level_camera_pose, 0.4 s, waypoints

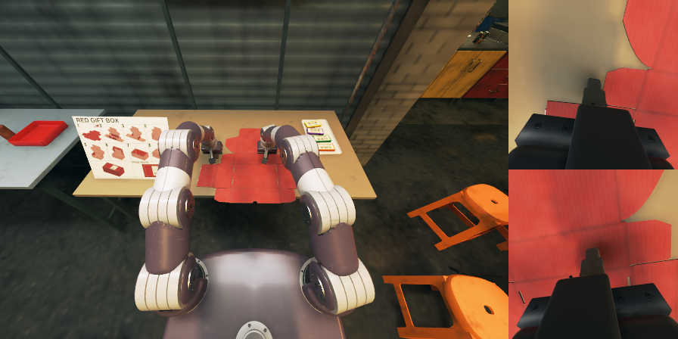R 63 674 628, 0 95 32, 100 0 0, 0. L -205 678 633, 1 95 33, 100 0 -1, 0. Base. Head 0 51. Camera 706, 0 78 62, 100 0 0
R516668407500595532600500500000 L449669408501595533600500499000 B500500500 E500500

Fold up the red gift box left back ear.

R516673408500595532600500500000 L450674408501594533600500499000
